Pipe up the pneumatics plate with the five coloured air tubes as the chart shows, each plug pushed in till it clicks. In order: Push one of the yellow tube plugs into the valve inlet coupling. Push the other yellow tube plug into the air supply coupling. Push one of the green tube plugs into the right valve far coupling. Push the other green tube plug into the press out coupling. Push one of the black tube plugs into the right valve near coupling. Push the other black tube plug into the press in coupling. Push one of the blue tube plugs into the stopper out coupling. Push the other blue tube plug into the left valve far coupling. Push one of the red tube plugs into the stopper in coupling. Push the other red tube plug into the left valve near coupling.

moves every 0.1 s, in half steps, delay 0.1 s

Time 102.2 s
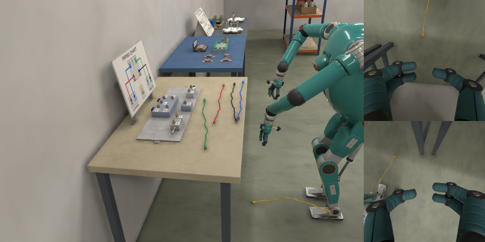C529 R651741752476597496486501599028t500477630i512522631m488522631e707628780 L609771649481598502487499401028t500523629i512478631m488478631e633665592

R498544500e502550508 L496542501e484560485
R498546500e501550506 L498546502e491560488
R498548500e501550504 L498546500e493560489
R498540500e501544506 L496540501e491554488
R498536500e501540504 L496538501e491552488
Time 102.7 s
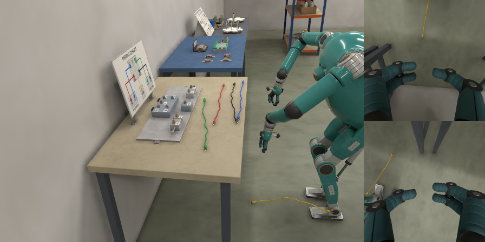C529 R651754752476597496486501599028t500477630i512522631m488522631e708642782 L609784649481598502487499401028t500523629i512478631m488478631e630682588

R498538500e501540504 L498538500e492550490
R498542500e501544504 L498540502e494552491
R498542500e500542502 L498540500e496552491
R498540500500500502500e500542502 L498540500e498550492
R498540500e500540502 L496538501e499548494
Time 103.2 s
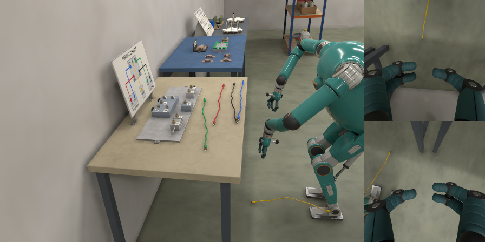C529 R650766752476597496486501599028t500477630i512522631m488522631e708654783 L608795649481598502487499401028t500523629i512478631m488478631e628697585

R500540500e500540502 L498538500e499546494
R500540500e500540502 L498540500e499546494
R498538500e500540502 L500540500500500502500e499546494
R500540500e500542502 L500542500e501548496
R500540500e500540502 L498540500e501546496
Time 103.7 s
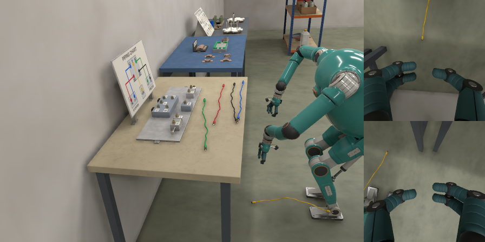C529 R650778752476597496486500599028t500477630i512522631m488522631e708667783 L608807650480598502487499401028t500523629i512478631m488478631e628713584

R498544500e500544500 L500542500e501546496
R498542500e500542500 L498540500e501544496
R500540500e500540502 L500540500e501546496
R500538500e498536502 L500538500e499544496
R500538500e498538502 L500540502e499544496
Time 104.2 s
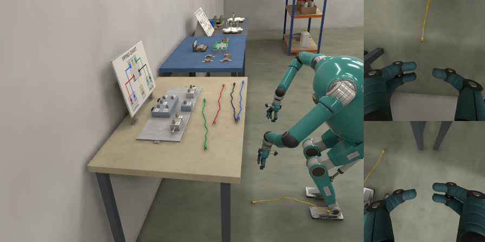C529 R650788752476597496486500599028t500477630i512522631m488522631e707677784 L608818649480598502487499401028t500523629i512478631m488478631e628723583

R500540500e500542502 L498542502e499546496
R500546500e500544502 L500546500e501550496
R500544500e498542502 L500542500e499550494
R498540500e497540503 L500542500e498550492
R500544500e497542503 L500544500e498552492
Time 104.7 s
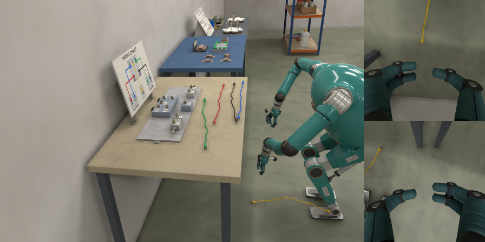C529 R650800752475597496486500599028t500477630i512522631m488522631e707688784 L608829650480598502487499401028t500523629i512478631m488478631e628736582

R500546498e498546502 L500546498e499552494
R500542500e497540503 L500542498e496550493
R500542500e497540503 L500542500e497552495
R500542500e497540503 L498542502e497554495
R500542500e495540503 L498542502e496554493
